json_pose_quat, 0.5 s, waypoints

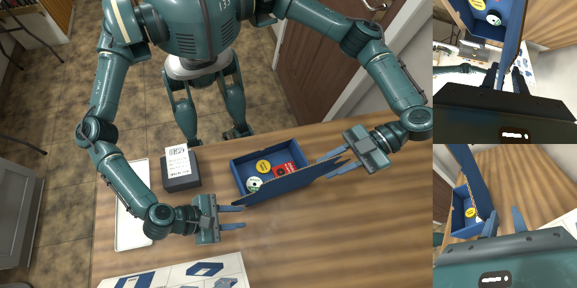R 623 -85 946, 18 84 -51, 98 -21 0, 30. L 590 161 1006, 0 -86 -51, 100 0 0, 31. Base. Camera 691 -132 1544, -44 9 -90, 32 94 -6
{"right": {"position": [0.623, -0.085, 0.946], "rotation": [0.311, -0.673, -0.548, -0.387], "gripper": 0.030}, "left": {"position": [0.590, 0.161, 1.006], "rotation": [0.350, 0.614, 0.616, -0.348], "gripper": 0.031}, "base": [0.000, 0.000, 0.000]}

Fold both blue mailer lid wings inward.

{"right": {"position": [0.622, -0.086, 0.946]}, "left": {"rotation": [0.350, 0.614, 0.616, -0.347], "gripper": 0.000}}
